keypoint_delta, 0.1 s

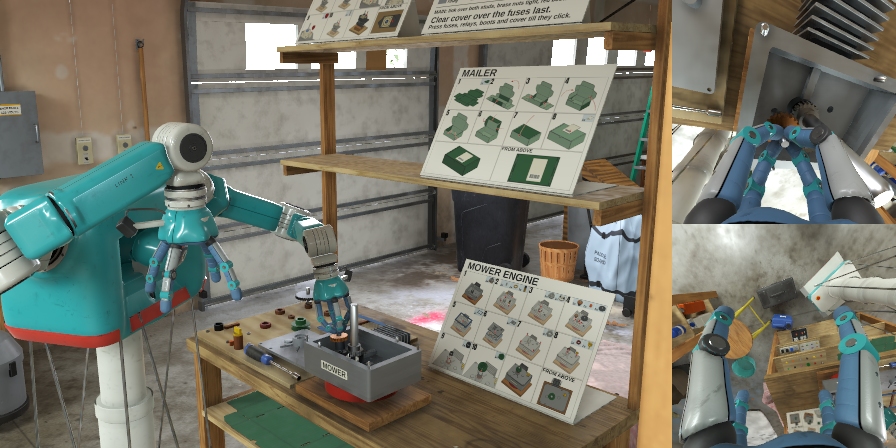R -220 307 981, 1 100 1, 32 -1 95, 126, tips 0 -73 123, 72 0 123, 0 72 123, -72 0 123. L -6 587 1546, 19 98 -11, 96 -16 23, 6, tips 0 9 122, 9 0 123, 0 -10 123, -10 0 122. Base. Camera 751, 0 21 98, 100 2 0

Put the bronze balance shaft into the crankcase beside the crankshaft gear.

R500500500i500500500r500500500 L505504498485504502496501505t500486491i478500484m500523485r522500485 B500500500
